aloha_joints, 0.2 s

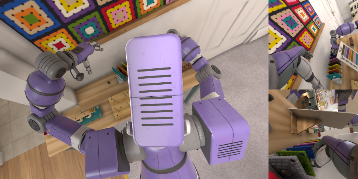R joints 79 27 -45 68 103 -79 -123, 578 -48 105, 42 50 -76, -68 72 10, 11, tips 15 34 124, 24 60 126, 6 60 125, -10 40 66. L joints 107 61 -34 123 -92 93 -159, 441 198 406, 17 0 -98, -81 58 -14, 96, tips 15 12 123, 21 -106 124, 4 -106 125, -13 -107 122. Torso joints 427. Base. Camera 59 5 926, 36 8 -93, -19 -97 -16
[1.859, 1.057, -0.598, 2.146, -1.604, 1.627, -2.768, 1.00, 0.015, 0.012, 0.123, 0.021, -0.106, 0.124, 0.004, -0.106, 0.125, -0.013, -0.107, 0.122, 1.371, 0.464, -0.777, 1.186, 1.800, -1.370, -2.139, 0.12, 0.015, 0.034, 0.124, 0.024, 0.060, 0.126, 0.006, 0.060, 0.125, -0.010, 0.040, 0.066, 0.427, 0.000, 0.000, 0.000]

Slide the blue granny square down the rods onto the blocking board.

[1.859, 1.056, -0.598, 2.146, -1.605, 1.627, -2.768, 1.00, 0.015, 0.012, 0.123, 0.021, -0.106, 0.124, 0.004, -0.106, 0.125, -0.013, -0.107, 0.122, 1.370, 0.465, -0.777, 1.188, 1.799, -1.370, -2.138, 0.11, 0.015, 0.035, 0.124, 0.024, 0.058, 0.126, 0.006, 0.059, 0.125, -0.010, 0.041, 0.066, 0.427, 0.000, 0.000, 0.000]
